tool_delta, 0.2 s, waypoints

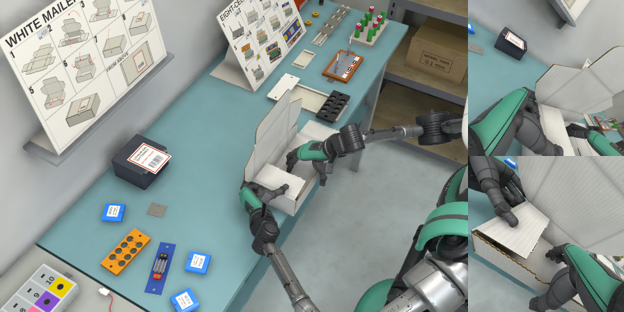R 200 1194 975, 2 100 0, -85 2 52, 90, tips 16 -3 124, 21 101 125, 4 103 125, -13 102 122, -28 101 104. L 80 1140 911, 52 25 81, 85 -14 -50, 69, tips 15 9 123, 15 -107 123, 6 -44 74, -10 -40 66, -22 -39 59. Base. Camera 2062, -1 75 66, 100 1 0

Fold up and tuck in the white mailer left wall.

R499497497500500500489t499504501i500496500m500489500r500495500l500493504 L495498503500500500498t496499500i500496498m500500500r500500500l501500499 B500500500
